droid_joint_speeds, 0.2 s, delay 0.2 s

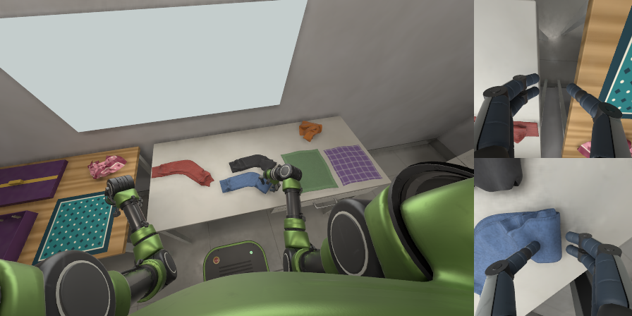R joints 16 -10 104 36 -75 116, 436 -256 835, 0 1 -100, -71 -70 -1, 39, tips 0 -29 145, 12 28 146, -12 28 146. L joints 25 1 100 -36 -82 -118, 439 455 883, 0 0 -100, 3 100 0, 42, tips 0 30 145, 12 -29 147, -12 -29 147. Torso joints 708. Base. Head -11 57. Camera 101 -13 1701, 53 -10 -84, -19 -98 0

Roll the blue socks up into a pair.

[0.00, 0.00, -0.02, 0.00, 0.02, -0.01, 0.69, 0.000, 0.000, 0.000, 0.000, 0.000, 0.000, 0.000, 0.000, 0.000, 0.00, 0.00, 0.00, 0.00, 0.00, 0.00, 0.66, 0.000, 0.000, 0.000, 0.000, 0.000, 0.000, 0.000, 0.000, 0.000, 0.000, 0.000, 0.000, 0.00, 0.00, 0.00]
